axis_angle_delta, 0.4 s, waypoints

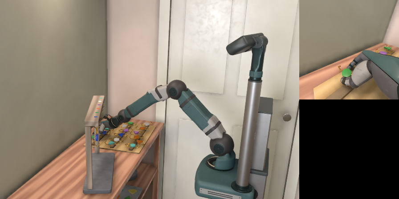R 784 -53 23, 48 44 -76, 66 -75 -2, 16, tips 16 25 124, 15 67 125, 6 44 71. Base. Camera -97 1491 798, 32 -90 -30, -94 -34 3

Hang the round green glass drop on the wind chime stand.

position: -1.3 0.6 2.8; rotation: -0.76 0.07 0.65 4.4; gripper: 0.1; thumb: 0.0 0.4 -0.1; index: 0.0 -0.4 -0.1; middle: 0.0 0.0 -0.2
base: 0.0 0.0 0.0
